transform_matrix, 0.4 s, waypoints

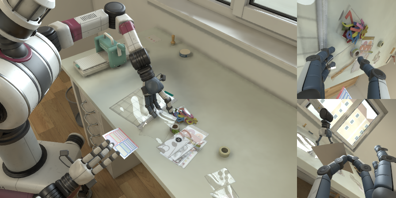R 508 -117 132, 63 71 31, 35 -62 70, 0, tips 0 -6 145, 23 78 145, 0 6 149, -23 78 145. L 651 167 55, 44 -34 -83, 74 -38 55, 65, tips 0 39 149, 23 -38 151, 0 -43 151, -23 -38 151. Camera 760 -662 835, -15 74 -65, 98 17 -3
right matrix: -0.693 0.349 0.631 0.508 0.334 -0.620 0.710 -0.117 0.639 0.702 0.314 0.132; gripper: 0.000; thumb: 0.000 -0.006 0.145; index: 0.023 0.078 0.145; middle: 0.000 0.006 0.149; ring: -0.023 0.078 0.145
left matrix: 0.503 0.742 0.444 0.651 0.860 -0.377 -0.344 0.167 -0.087 0.555 -0.828 0.055; gripper: 0.065; thumb: 0.000 0.039 0.149; index: 0.023 -0.038 0.151; middle: 0.000 -0.043 0.151; ring: -0.023 -0.038 0.151

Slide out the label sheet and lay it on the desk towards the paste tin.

right thumb: 0.000 0.019 0.130; middle: 0.000 -0.035 0.119
left matrix: 0.500 0.754 0.426 0.651 0.861 -0.381 -0.337 0.166 -0.092 0.535 -0.840 0.058; gripper: 0.109; thumb: 0.000 0.065 0.145; index: 0.023 -0.062 0.147; middle: 0.000 -0.062 0.147; ring: -0.023 -0.062 0.147
